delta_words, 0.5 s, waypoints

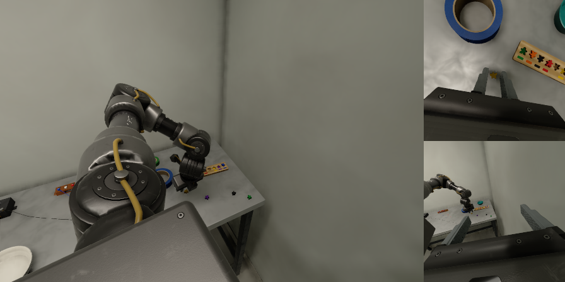R 357 230 39, -23 20 95, 96 -9 26, 110. L -111 642 533, -22 92 33, 83 0 56, 27. Camera 676, 0 60 80, 100 0 0

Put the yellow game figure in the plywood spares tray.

R right 0 L down 14 tipaway 0
